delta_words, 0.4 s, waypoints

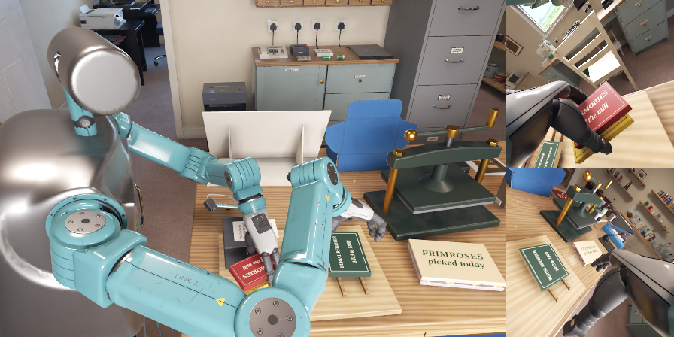R 203 563 604, 0 100 0, 95 0 33, 96, tips 15 -18 120, 21 112 121, 4 112 122. L 17 653 614, 1 100 -1, -53 2 85, 83, tips 15 2 125, 22 -96 126, 4 -96 125. Base. Camera 755, 0 53 85, 100 1 0

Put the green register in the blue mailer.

R right 20 down 50 away 70 cw 12t500501500i500500500m500500500 L left 20 up 40 away 60 ccw 9 close 15t501476501i499518501m500506500 B500500500
